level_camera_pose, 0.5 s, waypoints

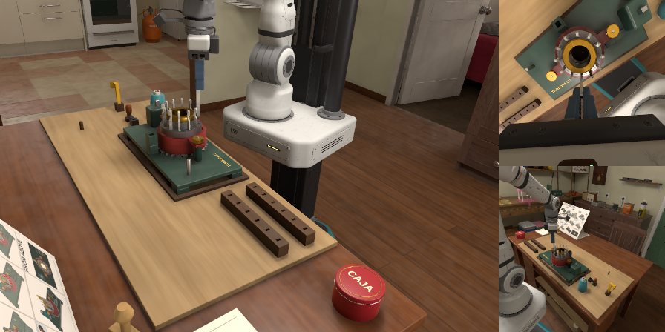R -102 320 947, 0 100 0, -7 0 100, 3. Camera 527, 3 49 87, 100 -5 0
R474580487500600500493500600003

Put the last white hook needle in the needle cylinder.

R474583487500600500493500600000
